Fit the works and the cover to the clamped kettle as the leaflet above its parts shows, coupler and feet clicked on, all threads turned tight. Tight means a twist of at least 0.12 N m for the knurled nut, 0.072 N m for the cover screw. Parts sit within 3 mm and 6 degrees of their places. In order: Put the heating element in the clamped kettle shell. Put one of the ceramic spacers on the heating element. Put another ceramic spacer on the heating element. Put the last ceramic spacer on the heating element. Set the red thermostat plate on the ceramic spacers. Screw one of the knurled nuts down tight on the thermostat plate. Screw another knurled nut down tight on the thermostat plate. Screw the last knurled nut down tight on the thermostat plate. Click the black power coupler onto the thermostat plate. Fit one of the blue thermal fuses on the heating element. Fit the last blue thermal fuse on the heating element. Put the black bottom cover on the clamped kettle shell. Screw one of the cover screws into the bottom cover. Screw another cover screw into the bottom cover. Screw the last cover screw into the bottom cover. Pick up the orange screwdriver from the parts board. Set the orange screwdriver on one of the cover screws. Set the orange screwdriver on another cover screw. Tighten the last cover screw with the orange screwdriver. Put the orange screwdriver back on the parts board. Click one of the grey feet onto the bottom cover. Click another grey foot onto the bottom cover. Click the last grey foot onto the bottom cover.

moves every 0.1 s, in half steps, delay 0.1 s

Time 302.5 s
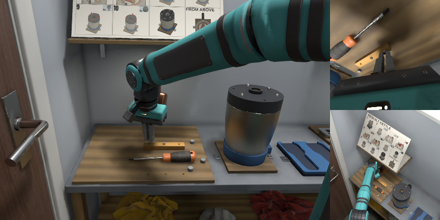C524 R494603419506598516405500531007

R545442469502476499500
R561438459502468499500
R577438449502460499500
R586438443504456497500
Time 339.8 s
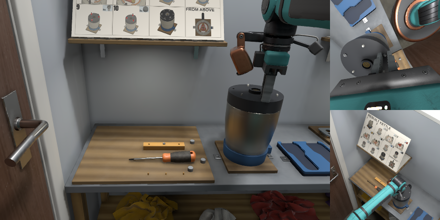C524 R571558396500600500484500401015

R500498500500446500500
hold
R498498498500492500500
hold
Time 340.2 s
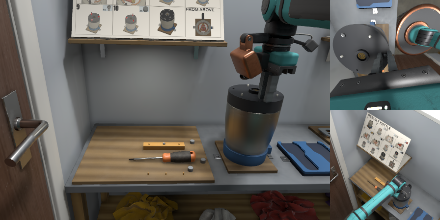C524 R571558397500600500525500403015

hold
R501498498500500500485
hold
hold
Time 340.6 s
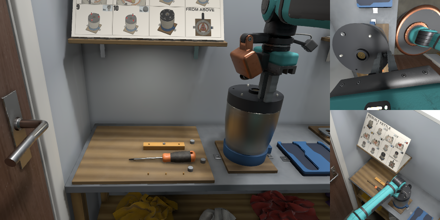C524 R571558396500600500526500403009

hold
R500498500500502500500
R500498500500530500500
R500498500500574500500
R500498500500614500500
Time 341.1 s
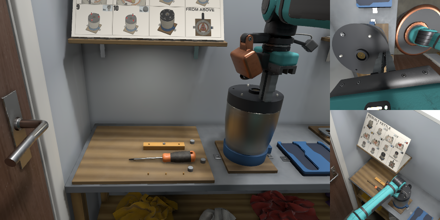C524 R571558396500600500523500403008

R500498500500636500500
R500498498502644498500
R499498498501644498500
R499498498502644499500
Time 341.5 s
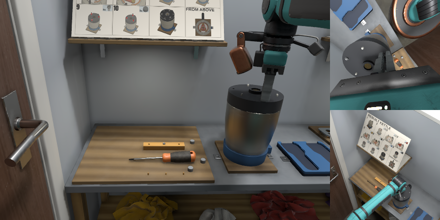C524 R571558396499600499455499411008

R499498498500644500500
R500498497500644500500
R499498497500644500500
R499498498500644500500
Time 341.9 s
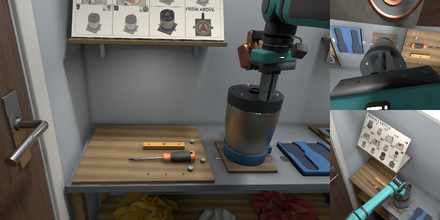C524 R571558397500600500404500474008

R498498498500644500500
R498498498500644500500
R497498499500644500500
R498498497500644500500
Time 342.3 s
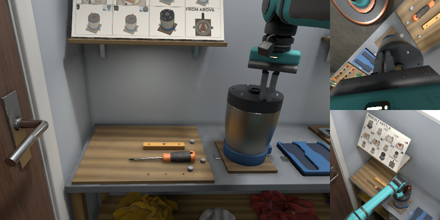C524 R572558397500600500415500553008

R497498497500644500500
R497498498500644500500
R496498498500644500500
R496498499500644500500
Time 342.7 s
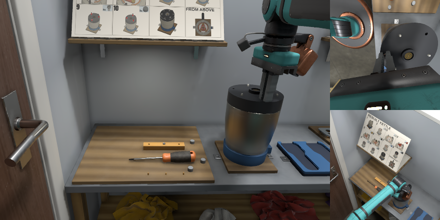C524 R572558396500600500482500598008

R498498498500644500500
R498498499500644500500
R499498498500644500500
R499498498500622500500
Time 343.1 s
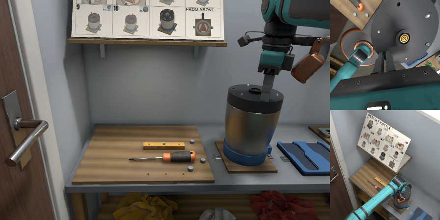C524 R571558396500600500560500580008

R500498497500590500500
R499498497500552500500
hold
hold
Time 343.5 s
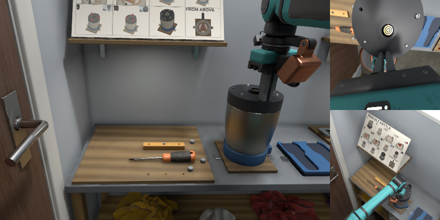C524 R571558397500600500594500533008

hold
R499498497500502500510
R499498497500500500507
hold
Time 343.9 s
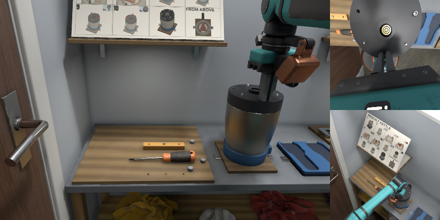C524 R571558397500600500595500530014

hold
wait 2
R499490497
R494482498
R480472496502494501500
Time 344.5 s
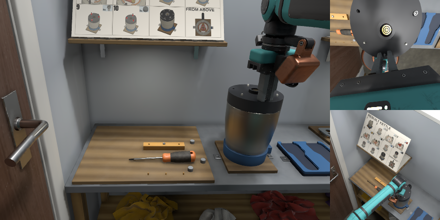C524 R571558396500600500595500530015

R464468495504488501500
R442474490506480502500
R424486488508472503508
R405508490509464504500
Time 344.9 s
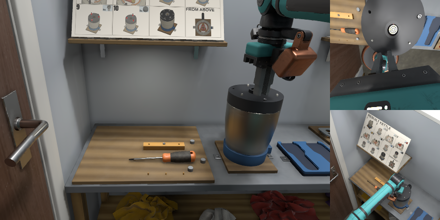C524 R567553396500600501594499535015

R395524492509458504500
R393544501511456505500
R397556508510454506500
R403570517512452508500
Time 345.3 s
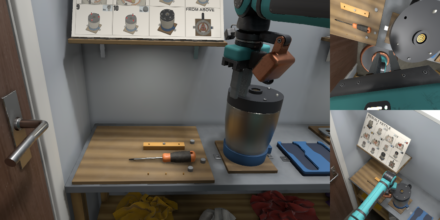C524 R550556395498600506584498555023

R406576522510452510500
R410580528509452511500
R412582531507452510500
R417582533506450510500
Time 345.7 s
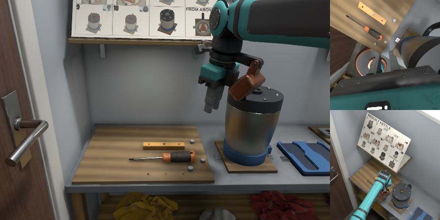C524 R535568398491599510566498575023

R419582532507450512500
R421578533506452513500
R424576533508452514500
R431572537507452515500
